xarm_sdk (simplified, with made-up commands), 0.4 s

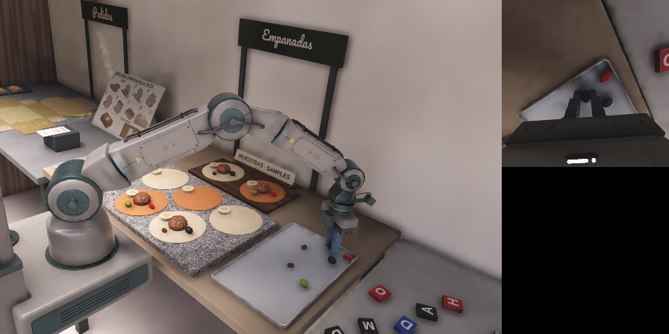R 587 -390 847, -1 1 -100, -45 -89 0, 18. Base. Camera -276 -778 1489, 70 58 -42, 67 -74 9
arm.set_servo_cartesian([587.1, -390.2, 847.3, -179.9, 0.5, -26.8])
arm.set_gripper_position(139)
base.move(0.0, 0.0, 0.0)

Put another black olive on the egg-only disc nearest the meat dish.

arm.set_servo_cartesian([587.3, -390.3, 876.8, -179.9, 0.4, -26.8])
arm.set_gripper_position(127)
base.move(-0.1, 0.0, 0.0)
